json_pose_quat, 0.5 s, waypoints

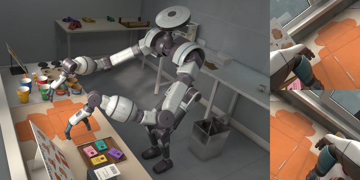R 880 -235 817, -12 0 -99, 99 -1 -12, 109, tips 22 -7 153, 30 123 154, 6 123 154. L 888 187 808, -12 0 -99, -99 0 12, 110, tips 22 7 153, 30 -124 154, 6 -123 154. Base. Camera 1297 1310 1784, -50 -72 -48, -85 52 11
{"right": {"position": [0.880, -0.235, 0.817], "rotation": [0.044, -0.708, -0.704, 0.044], "gripper": 0.109, "thumb": [0.022, -0.007, 0.153], "index": [0.030, 0.123, 0.154], "middle": [0.006, 0.123, 0.154]}, "left": {"position": [0.888, 0.187, 0.808], "rotation": [0.044, 0.707, -0.705, -0.042], "gripper": 0.110, "thumb": [0.022, 0.007, 0.153], "index": [0.030, -0.124, 0.154], "middle": [0.006, -0.123, 0.154]}, "base": [0.000, 0.000, 0.000]}

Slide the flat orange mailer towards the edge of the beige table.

{"right": {"position": [0.881, -0.236, 0.807], "rotation": [0.041, -0.705, -0.707, 0.038], "index": [0.030, 0.123, 0.155]}, "left": {"position": [0.887, 0.190, 0.798], "rotation": [0.044, 0.707, -0.705, -0.040], "index": [0.030, -0.123, 0.155]}}
